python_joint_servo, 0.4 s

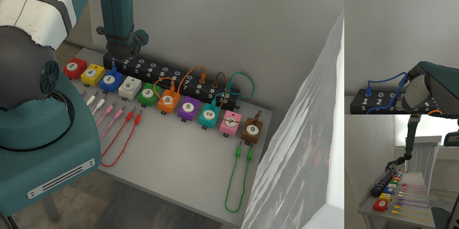R joints -38 69 103 -49 39, 512 394 908, 9 54 -84, 97 13 18, 20, tips 15 23 124, 15 71 126, 6 44 74. Torso joints 831. Base. Camera -12 -411 1653, 46 48 -75, 79 -60 9
arm.servo_j([-0.662, 1.209, 1.801, -0.849, 0.673])
arm.gripper.move(0.020)
arm.move_thumb(0.015, 0.023, 0.124)
arm.move_index(0.015, 0.071, 0.126)
arm.move_middle(0.006, 0.044, 0.074)
torso.move(0.831)
base.move(0.000, 0.000, 0.000)

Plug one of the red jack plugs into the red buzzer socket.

arm.servo_j([-0.666, 1.180, 1.985, -1.010, 0.137])
arm.gripper.move(0.019)
arm.move_thumb(0.015, 0.022, 0.124)
arm.move_index(0.014, 0.071, 0.125)
arm.move_middle(0.006, 0.044, 0.075)
